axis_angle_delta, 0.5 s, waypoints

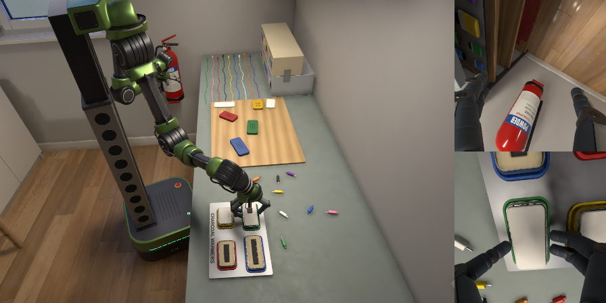R 312 -717 887, 0 0 -100, -94 34 0, 54, tips 0 -36 133, 12 35 134, -12 35 134. L 282 427 865, 33 35 -88, -94 6 -33, 126, tips 0 75 145, 12 -74 147, -12 -74 147. Base. Camera 21 -1331 1813, 25 70 -67, 92 -38 -6

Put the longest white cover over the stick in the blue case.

right position: 0.2 1.0 2.1; rotation: 0.05 0.03 1.00 1.0; gripper: 5.4; thumb: 0.0 0.1 0.0; index: 0.0 0.0 0.0; middle: 0.0 0.0 0.0
left position: 0.0 0.0 0.0
base: 0.0 0.0 0.0
